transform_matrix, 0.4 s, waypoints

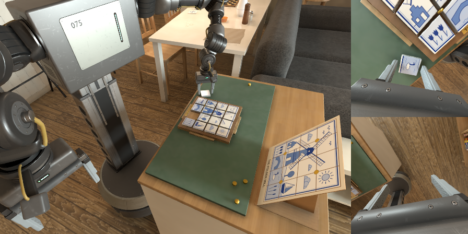R 498 -359 353, 0 0 -100, 0 -100 0, 110. L 282 431 34, 0 0 -100, -72 -70 0, 62. Base. Camera 788 -327 724, -51 51 -70, 75 66 -7
right matrix: 1.000 -0.001 0.001 0.498 -0.001 -1.000 0.001 -0.359 0.001 -0.001 -1.000 0.353; gripper: 0.110
left matrix: 0.697 -0.717 -0.003 0.282 -0.717 -0.697 -0.002 0.431 -0.001 0.003 -1.000 0.034; gripper: 0.062
base: 0.000 0.000 0.000

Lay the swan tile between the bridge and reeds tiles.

left matrix: 0.697 -0.717 -0.002 0.281 -0.717 -0.697 -0.002 0.431 0.000 0.003 -1.000 0.033; gripper: 0.038
